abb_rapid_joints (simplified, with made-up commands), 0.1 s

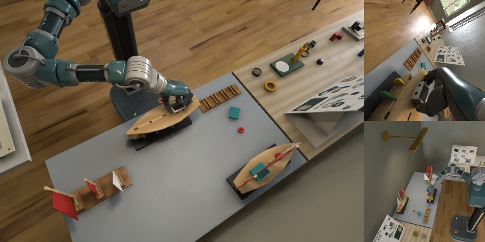R joints 79 48 -78 104 90 -54 -41, 560 -57 159, 35 -1 -93, 5 100 1, 44, tips 16 15 124, 24 75 125, 7 75 125, -10 42 56, -22 41 51. Torso joints 636. Base. Camera 874 -294 825, -34 29 -89, 55 83 6
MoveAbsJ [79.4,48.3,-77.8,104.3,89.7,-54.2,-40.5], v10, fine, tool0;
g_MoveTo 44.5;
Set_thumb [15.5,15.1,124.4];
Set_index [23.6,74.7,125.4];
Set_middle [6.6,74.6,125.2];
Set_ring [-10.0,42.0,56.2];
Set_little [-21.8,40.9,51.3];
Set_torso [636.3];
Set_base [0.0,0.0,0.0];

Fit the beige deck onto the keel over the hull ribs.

MoveAbsJ [79.2,51.6,-79.1,108.2,89.0,-53.3,-38.8], v200, fine, tool0;
g_MoveTo 30.0;
Set_thumb [17.0,39.2,119.5];
Set_index [22.5,63.1,123.4];
Set_middle [6.2,62.1,121.9];
Set_ring [-10.1,42.2,56.0];
Set_little [-21.0,40.1,52.1];
